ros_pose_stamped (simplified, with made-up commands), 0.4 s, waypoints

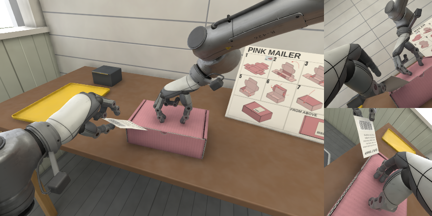R 560 -101 93, 0 0 -100, -16 99 0, 46, tips 13 19 134, 26 82 135, 7 81 135, -11 44 72. L 413 10 152, 76 -8 -64, -64 6 -77, 9, tips 16 -33 134, 17 -69 136, 7 -47 80, -11 -43 71. Base. Camera 122 -234 411, 79 31 -52, 38 -92 3
right_pose: {position: {x: 0.5602, y: -0.1013, z: 0.0933}, orientation: {x: -0.079, y: 0.997, z: 0.000, w: 0.002}}
right_gripper: {position: 0.0461}
right_thumb: {thumb_x: 0.0135, thumb_y: 0.0193, thumb_z: 0.1339}
right_index: {index_x: 0.0261, index_y: 0.0820, index_z: 0.1353}
right_middle: {middle_x: 0.0066, middle_y: 0.0813, middle_z: 0.1348}
right_ring: {ring_x: -0.0112, ring_y: 0.0435, ring_z: 0.0716}
left_pose: {position: {x: 0.4133, y: 0.0100, z: 0.1522}, orientation: {x: -0.608, y: 0.671, z: -0.315, w: 0.284}}
left_gripper: {position: 0.0087}
left_thumb: {thumb_x: 0.0156, thumb_y: -0.0328, thumb_z: 0.1342}
left_index: {index_x: 0.0169, index_y: -0.0688, index_z: 0.1355}
left_middle: {middle_x: 0.0071, middle_y: -0.0466, middle_z: 0.0800}
left_ring: {ring_x: -0.0106, ring_y: -0.0430, ring_z: 0.0713}
base: {forward: 0.0000, left: 0.0000, turn_left: 0.000}

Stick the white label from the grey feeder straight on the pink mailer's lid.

right_pose: {position: {x: 0.5672, y: -0.1174, z: 0.1310}, orientation: {x: -0.070, y: 0.998, z: 0.000, w: 0.000}}
right_gripper: {position: 0.0453}
right_thumb: {thumb_x: 0.0139, thumb_y: 0.0204, thumb_z: 0.1341}
right_index: {index_x: 0.0252, index_y: 0.0820, index_z: 0.1353}
right_middle: {middle_x: 0.0066, middle_y: 0.0832, middle_z: 0.1363}
right_ring: {ring_x: -0.0107, ring_y: 0.0434, ring_z: 0.0715}
left_pose: {position: {x: 0.4137, y: 0.0096, z: 0.1513}, orientation: {x: -0.608, y: 0.671, z: -0.314, w: 0.284}}
left_thumb: {thumb_x: 0.0158, thumb_y: -0.0328, thumb_z: 0.1342}
left_index: {index_x: 0.0168, index_y: -0.0687, index_z: 0.1355}
left_middle: {middle_x: 0.0071, middle_y: -0.0467, middle_z: 0.0799}
left_ring: {ring_x: -0.0106, ring_y: -0.0430, ring_z: 0.0710}
